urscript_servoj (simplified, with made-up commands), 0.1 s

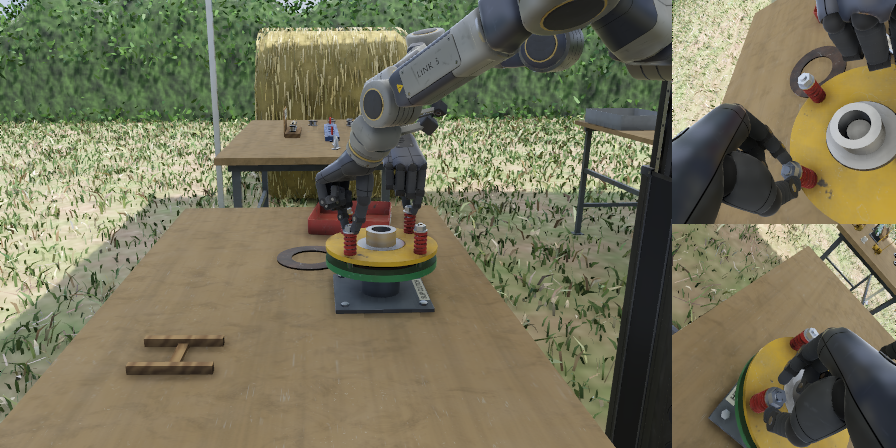R joints 42 88 -105 102 115 -50 -54, 382 -55 154, 0 0 -100, -18 98 0, 15, tips 15 26 124, 15 68 125, 7 43 74, -10 40 66, -22 39 59. L joints 35 99 -117 95 99 -26 -2, 501 62 153, 1 0 -100, -55 83 0, 4, tips 15 -33 124, 16 -61 125, 6 -45 65, -10 -42 58, -22 -41 52. Torso joints 641. Base. Camera 552 992 424, -3 -96 -28, -100 3 -1
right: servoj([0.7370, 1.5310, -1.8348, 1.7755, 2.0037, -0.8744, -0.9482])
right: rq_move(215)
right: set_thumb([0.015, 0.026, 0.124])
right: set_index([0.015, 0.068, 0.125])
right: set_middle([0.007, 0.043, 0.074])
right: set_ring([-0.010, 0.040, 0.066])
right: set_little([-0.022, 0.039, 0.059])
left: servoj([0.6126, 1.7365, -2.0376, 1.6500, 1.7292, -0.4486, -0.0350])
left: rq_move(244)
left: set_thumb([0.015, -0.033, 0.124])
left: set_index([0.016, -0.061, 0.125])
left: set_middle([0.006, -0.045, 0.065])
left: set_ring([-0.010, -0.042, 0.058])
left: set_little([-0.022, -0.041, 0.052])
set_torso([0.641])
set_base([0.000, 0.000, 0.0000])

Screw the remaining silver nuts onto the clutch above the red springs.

right: servoj([0.6740, 1.4904, -1.7783, 1.6715, 2.0732, -1.0633, -1.1891])
right: rq_move(216)
right: set_thumb([0.015, 0.025, 0.124])
right: set_little([-0.021, 0.039, 0.059])
left: servoj([0.6563, 1.5673, -1.8518, 1.5408, 1.8908, -0.7010, -0.5261])
left: rq_move(255)
left: set_thumb([0.017, -0.049, 0.119])
left: set_index([0.019, -0.046, 0.120])
left: set_middle([0.006, -0.045, 0.064])
left: set_ring([-0.010, -0.043, 0.056])
set_torso([0.638])
set_base([0.000, 0.000, -0.0001])
